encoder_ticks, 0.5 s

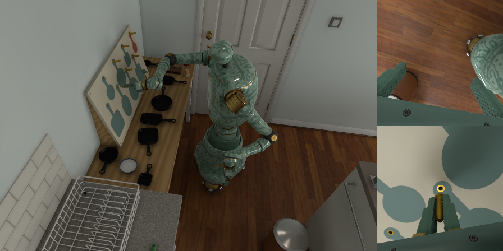R joints 97 15 -88 82 46 -107 -27, 720 -114 1083, 90 -35 -25, -43 -76 -48, 11. L joints -42 25 34 124 72 -99 5, 159 457 696, 2 -1 -100, -24 -97 0, 110. Torso joints 271. Base. Camera 665 1318 2218, -18 -65 -73, -98 22 4
3153,2219,1047,2982,2568,825,1740,11,1571,2327,2429,3456,2862,927,2109,110,271,0,0,2048

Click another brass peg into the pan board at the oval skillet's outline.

3157,2210,1026,2899,2527,928,1696,0,1571,2327,2430,3456,2862,927,2108,110,271,0,0,2048
